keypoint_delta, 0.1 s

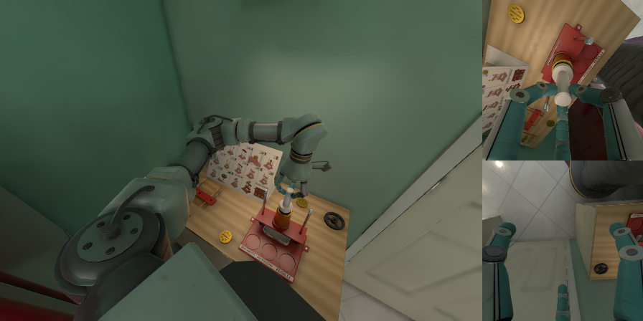R 466 405 -14, 0 100 0, -42 0 91, 142, tips 0 -82 147, 71 41 147, -71 41 147. L 168 442 364, -1 100 -1, 47 -1 -88, 20, tips 0 19 145, 15 -8 145, -15 -9 145. Base. Head 44 39. Camera 743, 0 64 77, 100 0 0

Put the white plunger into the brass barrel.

R500500500 L501506501493501513508500486t500487494i483510490m516508491 B500500500
